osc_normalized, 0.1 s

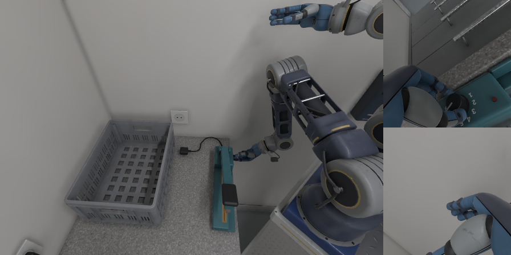R 554 4 614, 67 73 -15, 72 -68 -10, 81, tips 13 -10 103, 18 89 104, 3 90 105, -11 90 102. L 555 39 34, 55 83 1, -16 9 98, 12, tips 13 -23 104, 13 -57 105, 5 -37 53, -8 -35 48. Camera 287 536 753, 54 -46 -70, -65 -76 -1

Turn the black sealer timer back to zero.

[0.000, 0.000, 0.000, 0.000, 0.000, 0.000, -1.00, 0.000, 0.000, 0.000, 0.000, 0.000, 0.000, 0.000, 0.000, 0.000, 0.000, 0.000, 0.000, -0.001, 0.003, 0.001, 0.153, 0.190, -0.078, 1.00, 0.000, 0.000, 0.000, 0.000, 0.000, 0.000, 0.000, 0.000, 0.000, 0.000, 0.000, 0.000]
